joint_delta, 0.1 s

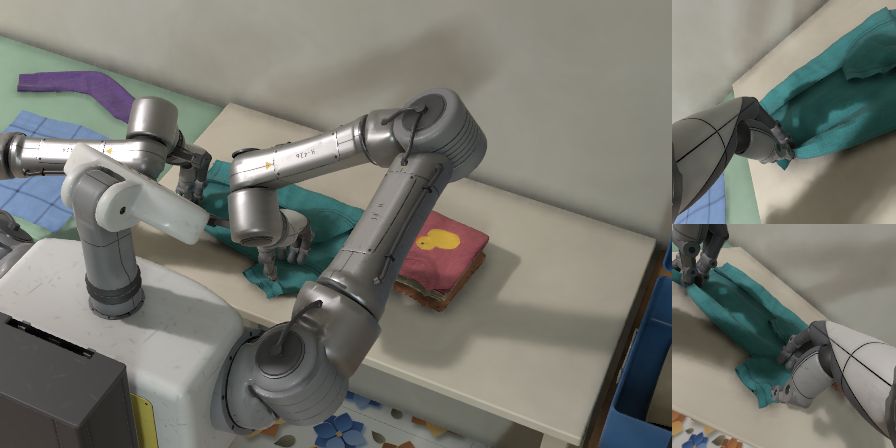R joints 109 32 -102 119 -119 72 -61, 488 7 845, 0 0 -100, 100 0 0, 36, tips 14 25 134, 25 77 136, 6 76 136, -11 78 132. L joints 47 61 -50 131 52 -90 73, 558 226 837, -21 0 -98, -98 -1 21, 0, tips 17 -45 136, 26 -57 136, 9 -57 136, -11 -51 131. Torso joints 607. Base. Camera -679 -626 2219, 66 30 -69, 43 -90 2

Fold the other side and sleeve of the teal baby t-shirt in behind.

R489481494509473517531501t500500500i500500500m500500500r500500500 Lt506458478i494523489m497514493r500500500 B500500500
